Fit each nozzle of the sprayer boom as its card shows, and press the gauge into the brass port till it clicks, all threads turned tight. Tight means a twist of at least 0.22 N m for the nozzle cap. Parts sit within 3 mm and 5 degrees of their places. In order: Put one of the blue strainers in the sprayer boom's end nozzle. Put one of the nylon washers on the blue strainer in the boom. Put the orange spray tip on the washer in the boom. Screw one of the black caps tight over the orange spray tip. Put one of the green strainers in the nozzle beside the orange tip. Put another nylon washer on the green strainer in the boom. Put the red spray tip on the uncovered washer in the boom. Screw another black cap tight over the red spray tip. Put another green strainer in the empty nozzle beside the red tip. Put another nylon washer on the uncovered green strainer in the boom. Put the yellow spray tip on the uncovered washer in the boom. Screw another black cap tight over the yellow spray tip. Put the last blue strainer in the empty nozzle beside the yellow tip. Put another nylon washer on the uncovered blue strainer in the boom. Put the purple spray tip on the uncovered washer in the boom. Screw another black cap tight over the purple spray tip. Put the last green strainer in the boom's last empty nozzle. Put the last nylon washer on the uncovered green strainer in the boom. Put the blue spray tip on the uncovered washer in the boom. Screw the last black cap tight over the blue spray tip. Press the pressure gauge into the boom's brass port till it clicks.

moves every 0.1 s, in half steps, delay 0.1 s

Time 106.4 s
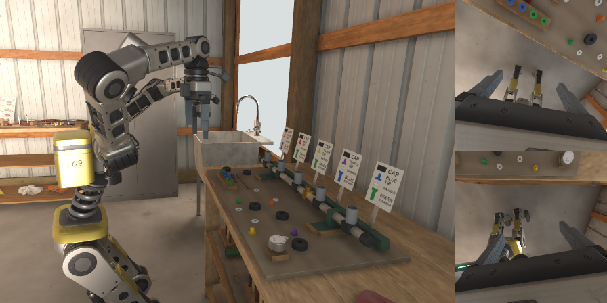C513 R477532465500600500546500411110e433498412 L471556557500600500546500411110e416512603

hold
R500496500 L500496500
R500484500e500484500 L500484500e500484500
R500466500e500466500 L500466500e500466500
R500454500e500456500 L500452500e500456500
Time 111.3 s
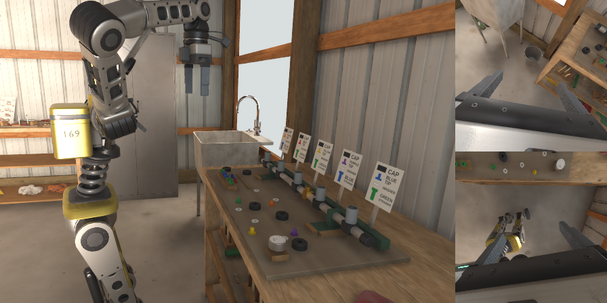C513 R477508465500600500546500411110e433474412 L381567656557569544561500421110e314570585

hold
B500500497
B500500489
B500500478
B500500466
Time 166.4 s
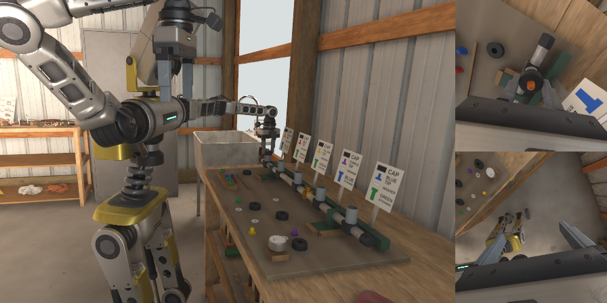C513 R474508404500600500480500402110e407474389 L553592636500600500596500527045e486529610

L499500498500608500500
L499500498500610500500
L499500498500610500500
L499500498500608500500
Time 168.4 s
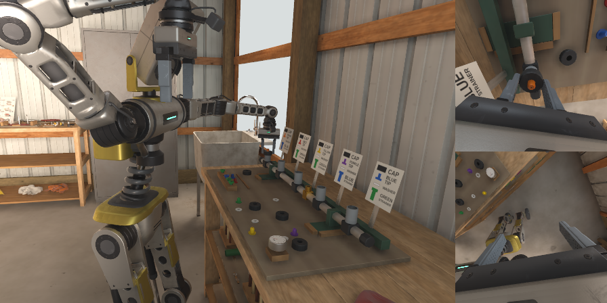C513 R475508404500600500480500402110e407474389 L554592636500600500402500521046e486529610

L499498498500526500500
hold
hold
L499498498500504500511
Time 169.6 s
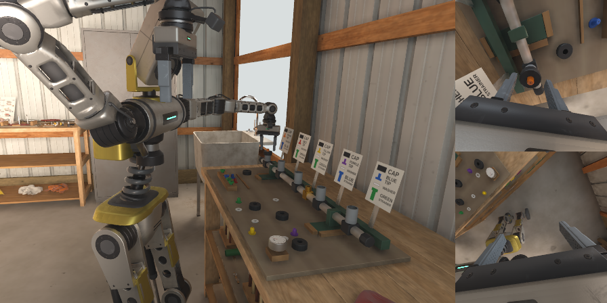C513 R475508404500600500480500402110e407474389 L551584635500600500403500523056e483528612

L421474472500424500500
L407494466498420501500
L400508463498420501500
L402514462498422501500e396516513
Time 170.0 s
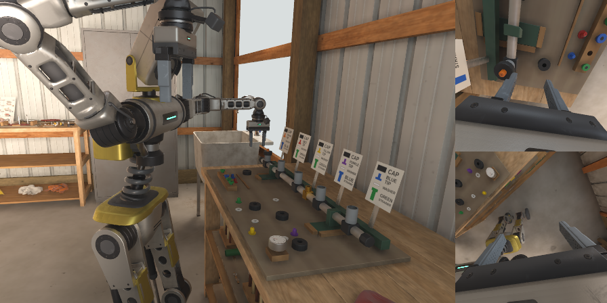C513 R474508404500600500480500402110e407474389 L533582628500600501406501466056e461528619

Re498498504 L402522462498422501500e400520505
L403528464498420501500e400518497
L405534462497420500500e403510491
L406542464498420501500e411510485
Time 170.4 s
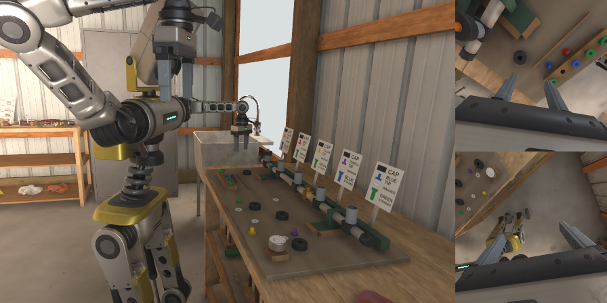C513 R474508404500600500480500402110e407474389 L512587621501600501440501420056e440532619

L412552467498422501500e417512480
L423560471498422501500
L446562479498422501500
L469558488500424500500e479510491
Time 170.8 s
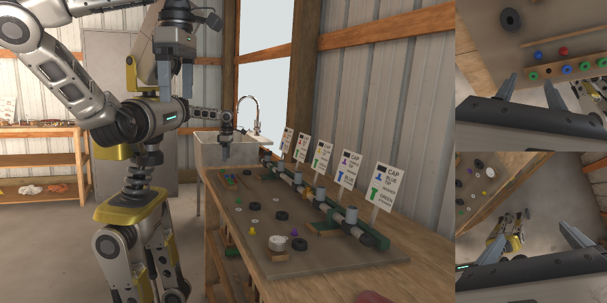C513 R474508404500600500480500402110e407474389 L496599615500600500494500400056e425533615

L487542495500444500500
L496524498500466500500
L500510500498484501500
hold
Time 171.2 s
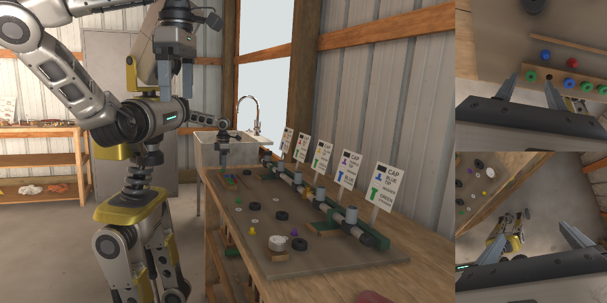C513 R474508404500600500480500402110e407474389 L494605614500600500524500403056e424535614

L500500500500500500500
hold
hold
L500500500500500500479
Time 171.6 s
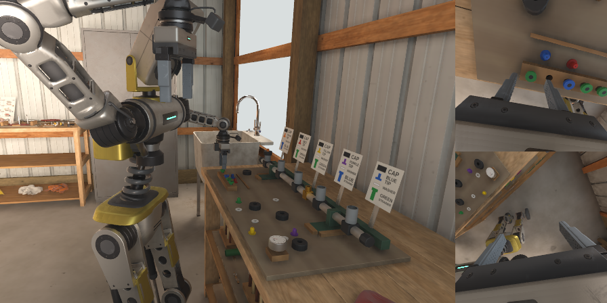C513 R474508404500600500480500402110e407474389 L494605614500600500524500403056e424535614

hold
hold
hold
L501506502
L501520502
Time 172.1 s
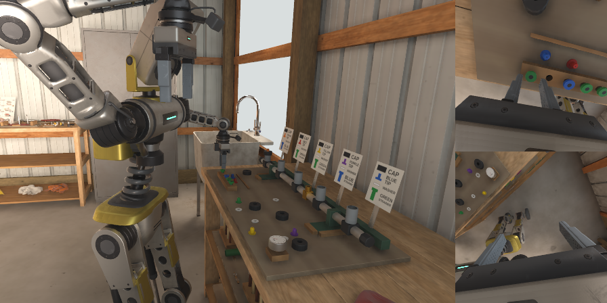C513 R474508404500600500480500402110e407474389 L494606614500600500524500403035e424535614

L500526500
L500518500
hold
L500502500
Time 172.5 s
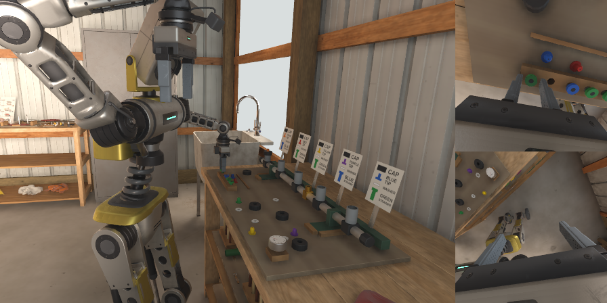C513 R474508404500600500480500402110e407474389 L494610614500600500524500403035e425535615

hold
hold
hold
L500500500500500500486
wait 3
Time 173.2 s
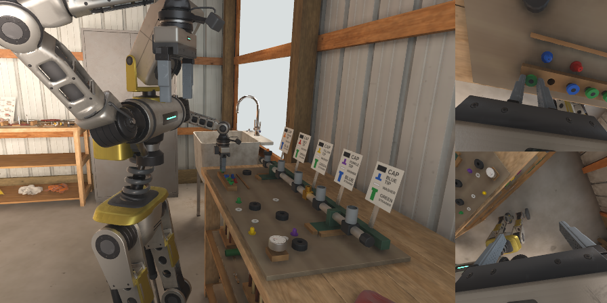C513 R474508404500600500480500402110e407474389 L494610614500600500524500403024e425535615

L500490500500500500496
L500472500
L504450499e493500497
L510428497e497498500
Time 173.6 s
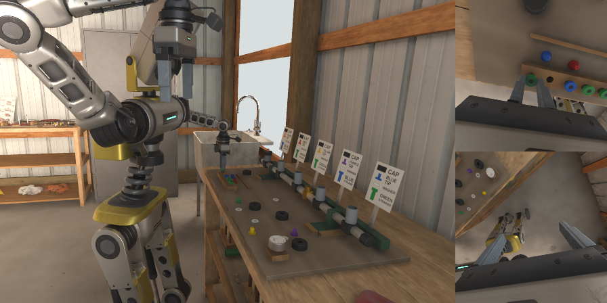C513 R474508404500600500480500402110e407474389 L495604614500600500524500403024e424535614

L527416490e515496507
L547418484e543494516
L571428479e569496522
L583440475
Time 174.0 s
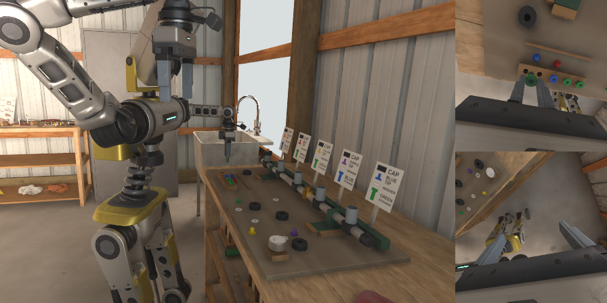C513 R474508404500600500480500402110e407474389 L504587611500600500524500403024e432534617

L591450472
L592460471
L596468469
L598472469
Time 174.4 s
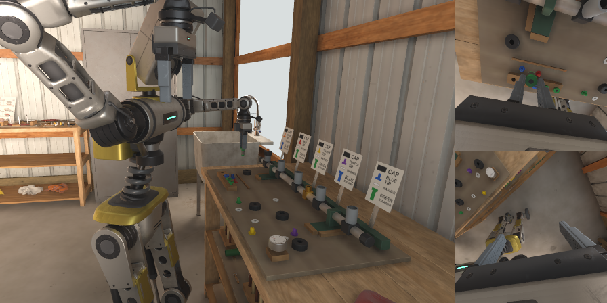C513 R474508404500600500480500402110e407474389 L524578605499600500524500403024e454530619

L598476469
L598480469
L600484471
L601488470
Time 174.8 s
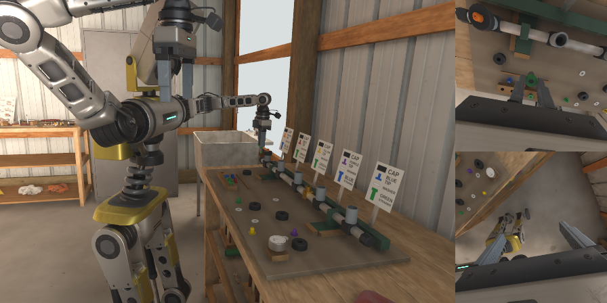C513 R474508404500600500480500402110e407474389 L545573598499600500524500403024e476526615

L594494470e586484459
L580500475e574486459
L557508484e551490468
L529520492
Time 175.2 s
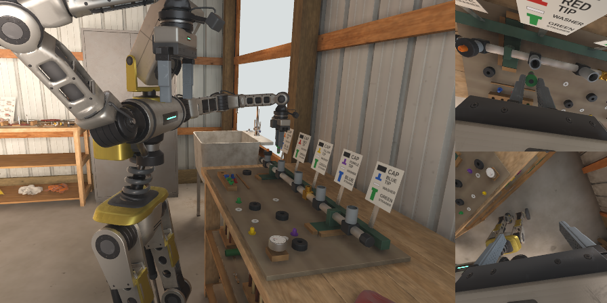C513 R474508404500600500480500402110e407474389 L563573592499600500524500403024e492524607

L512520499
L501514502
L500506500
hold
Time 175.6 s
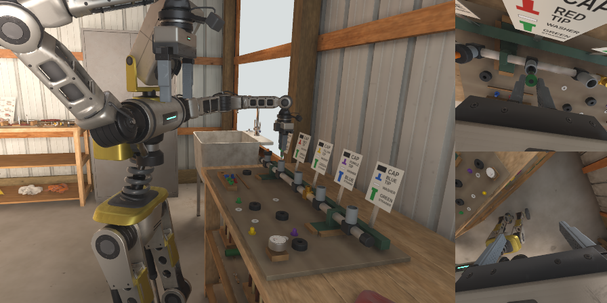C513 R474508404500600500480500402110e407474389 L564576592500600500524500403024e493524606

hold
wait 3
L500516500
L498534501
L498546501
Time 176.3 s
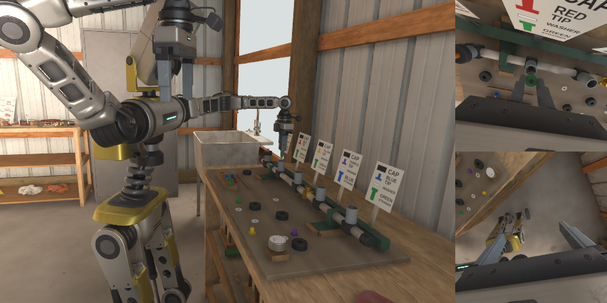C513 R474508404500600500480500402110e407474389 L564578592500600500524500403024e493525606

L500546500
L500540500
L500532500
L500520500
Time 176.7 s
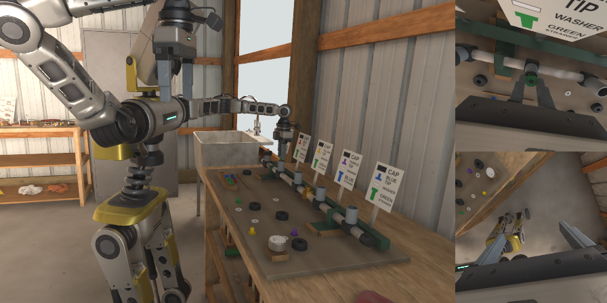C513 R474508404500600500480500402110e407474389 L564587592500600500524500403024e493528606

L500512500
hold
hold
hold
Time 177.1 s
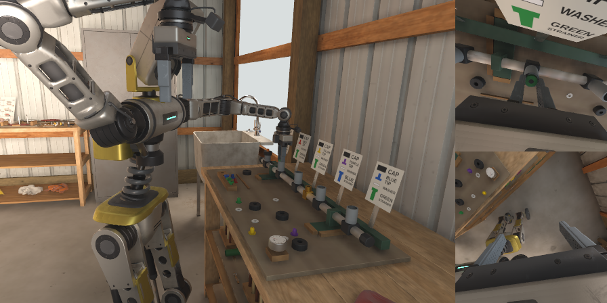C513 R474508404500600500480500402110e407474389 L564590592500600500524500403024e493528606

L500502500500500500512
hold
hold
hold
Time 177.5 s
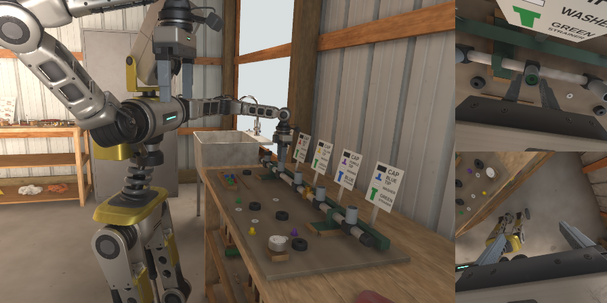C513 R474508404500600500480500402110e407474389 L564590592500600500524500403036e493528606

L501494494
L499480488
L494474467
L483482438
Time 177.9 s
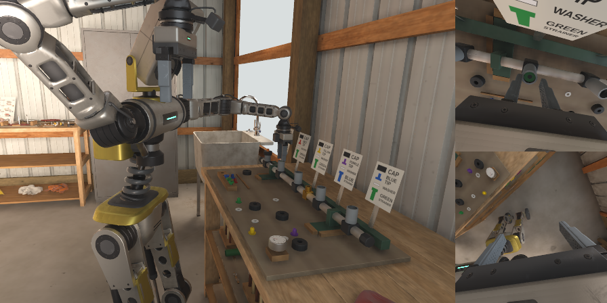C513 R474508404500600500480500402110e407474389 L563586589500600500524500403036e493527606

L480498416
L478508407
L477516406e515500487
L476520407e520500483
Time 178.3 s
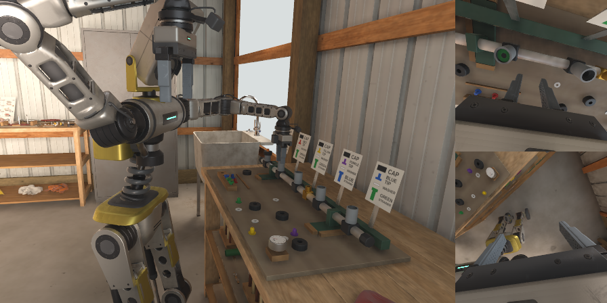C513 R474508404500600500480500402110e407474389 L559587570500600501524501403036e495528605

L478526407e525502480
L478534410e530506476
L480544416
L482556422
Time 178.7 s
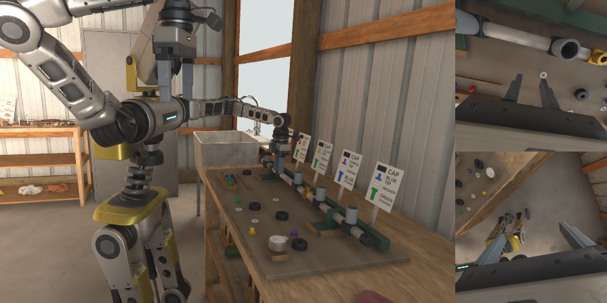C513 R474508404500600500480500402110e407474389 L554595551500600500524500403036e502529599

L486560439
L491558463
L496548483
L498532494
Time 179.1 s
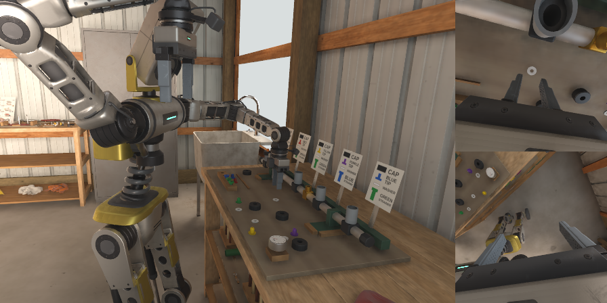C513 R474508404500600500480500402110e407474389 L551607542500600500524500403036e506534594

L499514498
L500504500
hold
hold
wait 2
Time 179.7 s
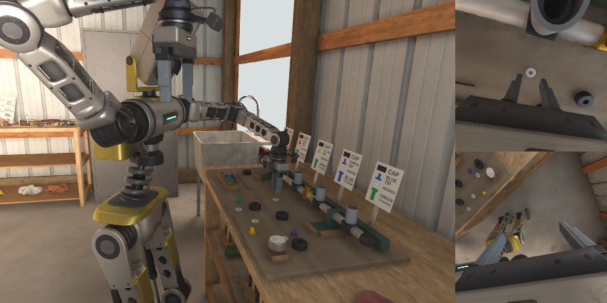C513 R474508404500600500480500402110e407474389 L551609541500600500524500403036e506534594

L501520502
L502540503
L500544503
L500536500
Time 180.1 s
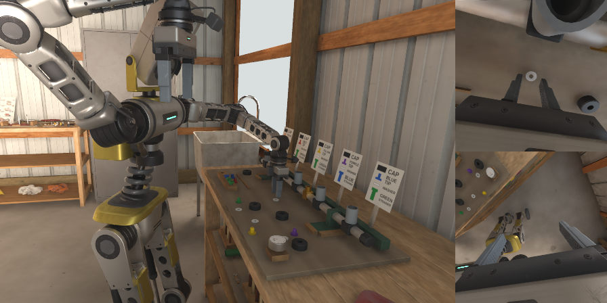C513 R474508404500600500480500402110e407474389 L552615542500600500524500403036e507537593

L500524500e504502495
L500512500
hold
hold
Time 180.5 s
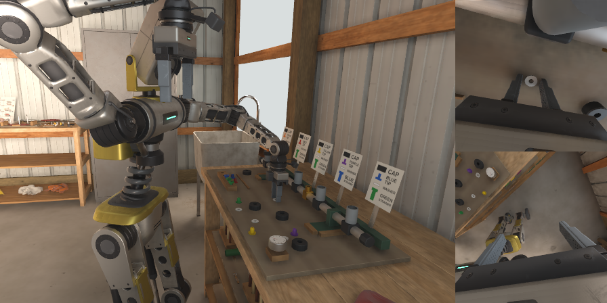C513 R474508404500600500480500402110e407474389 L552618542500600500524500403036e507537592

L498502501
hold
hold
hold
L500500500500500500485
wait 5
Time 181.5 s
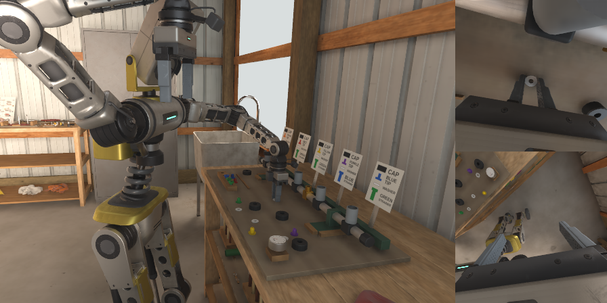C513 R474508404500600500480500402110e407474389 L552618542500600500524500403024e507537593

L500492500
L500476500500500500495
L501452502
L501430504
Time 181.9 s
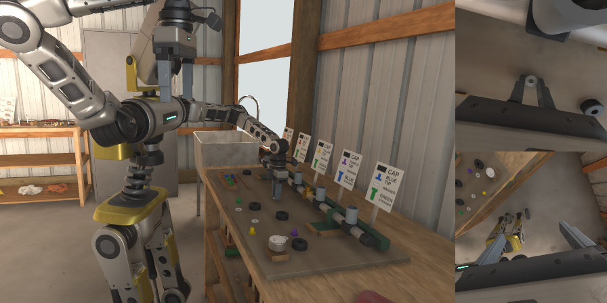C513 R474508404500600500480500402110e407474389 L552613542500600500524500403024e507536594

L504420517
L509418537
L515426558
L518440573
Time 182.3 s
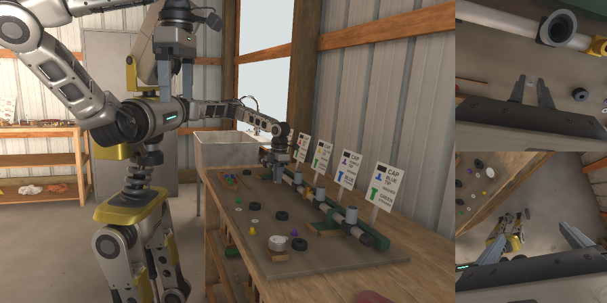C513 R474508404500600500480500402110e407474389 L553596549500600500524500403024e502530599

L520454584
Re501500502 L523462587e472484522
L522468590e477486519
L522476593e479492515
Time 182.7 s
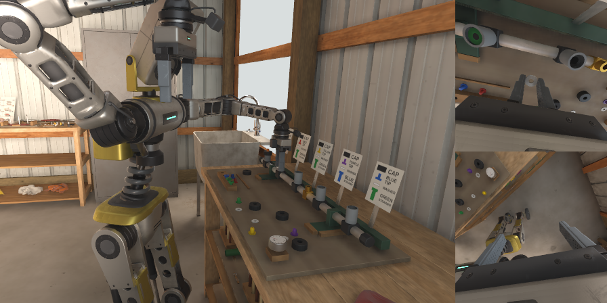C513 R474508404500600500480500402110e407474389 L558587568500600500524500403024e496527604

L523484594
L524490596
L520500584
L515512563
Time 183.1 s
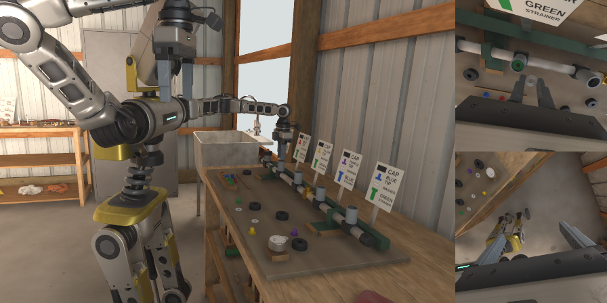C513 R474508404500600500480500402110e407474390 L563585588500600499524500403024e493527606

L511518536
L505520514
L501516502
L499508498
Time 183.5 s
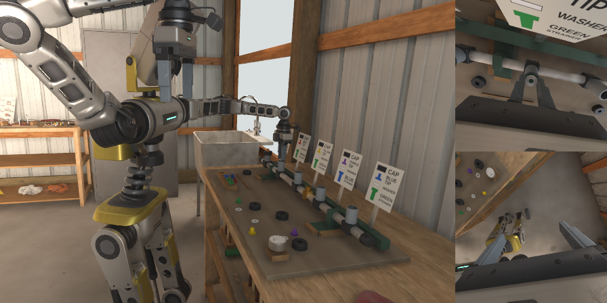C513 R474508404500600500480500402110e407474390 L564589592500600500524500403024e493528606

hold
L500502500
hold
hold
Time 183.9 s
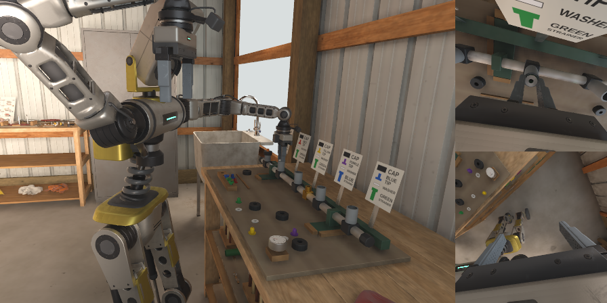C513 R474508404500600500480500402110e407474390 L564589592500600500524500403024e493528606

hold
hold
L500498500500500500511
hold
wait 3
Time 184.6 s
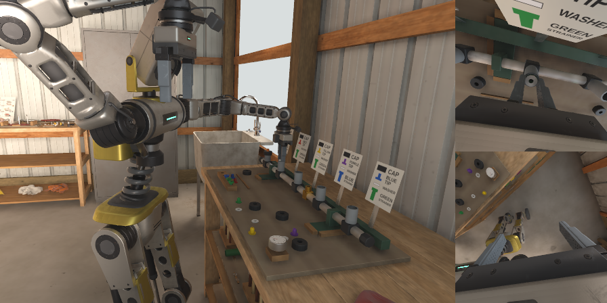C513 R474508404500600500480500402110e407474390 L564589592500600500524500403029e493528606

hold
L497492500
L490478500
L466474500
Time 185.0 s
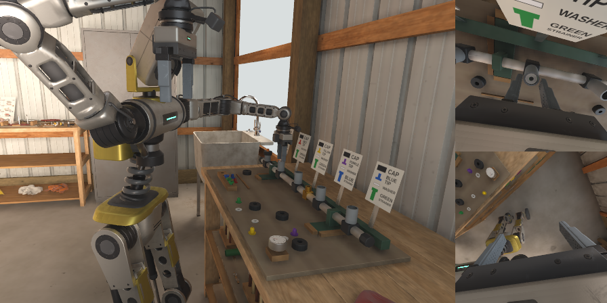C513 R474508404500600500480500402110e407474390 L563587592500600500524500403035e492528607

L432484501
L411498502
L404506502
L401514502
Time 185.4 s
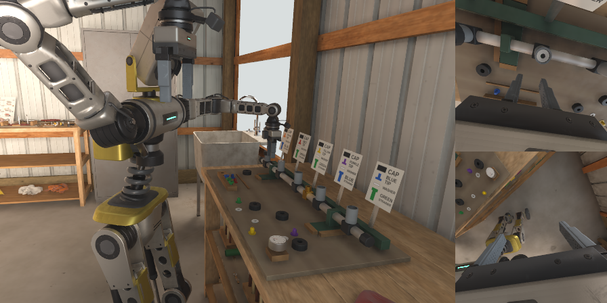C513 R474508404500600500480500402110e407474390 L546585593500600500524500403035e477528615

L401520502
L404526502
L405532501
Re499500498 L408540502e417506508
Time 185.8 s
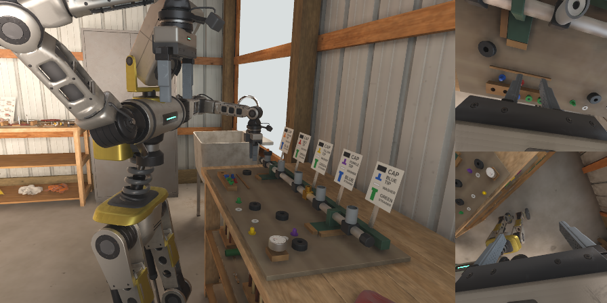C513 R474508404500600500480500402110e407474390 L525591593500600500524500403035e458528619

L415550501e424506503
L434556500e444502498
L457558501
L478548501
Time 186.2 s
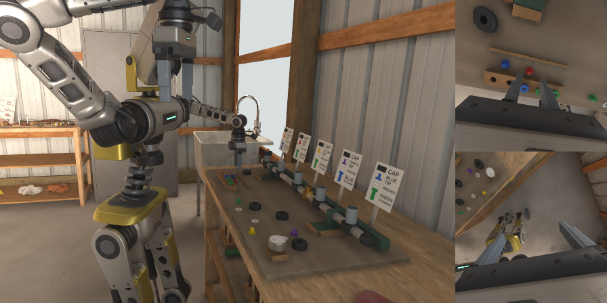C513 R474508404500600500480500402110e407474389 L511602593500600500524500403035e446529619

L493532500
L500516500
hold
L500500500
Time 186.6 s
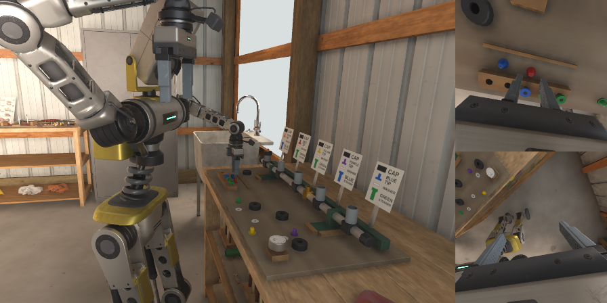C513 R474508404500600500480500402110e407474389 L510607593500600500524500403035e447529619

hold
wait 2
L500520500
L500540500500502500500
L501544502
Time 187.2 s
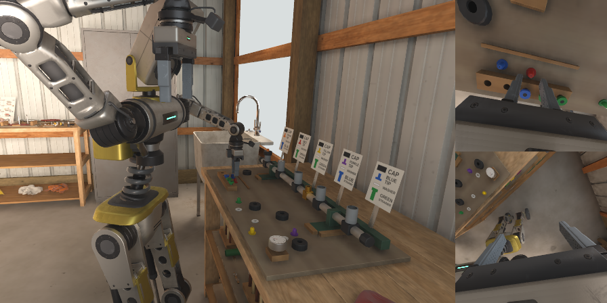C513 R474508404500600500480500402110e407474389 L510611593500600500523500403035e449528620

L501534502
L500522500
L500512500
L500504500
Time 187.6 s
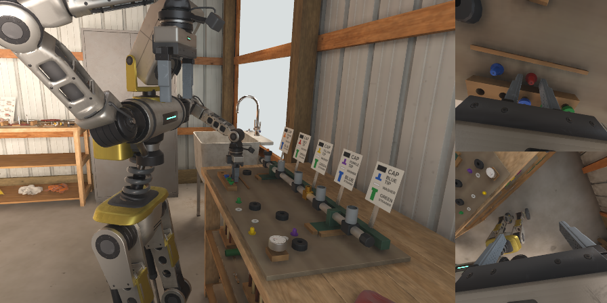C513 R474508404500600500480500402110e407474389 L510616594500600500523500403035e451528620

hold
hold
L500500500500500500475
hold
hold
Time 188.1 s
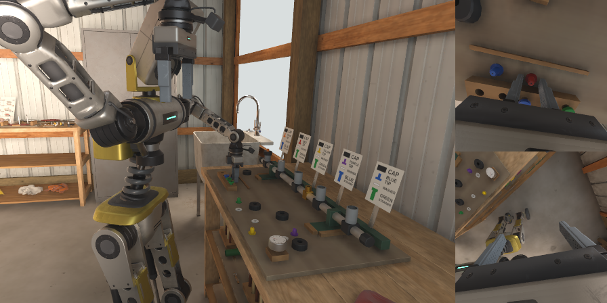C513 R474508404500600500480500402110e407474389 L510616594500600500523500403013e451528620

hold
L500490500
L500474500500500500496
L500452500e474504499
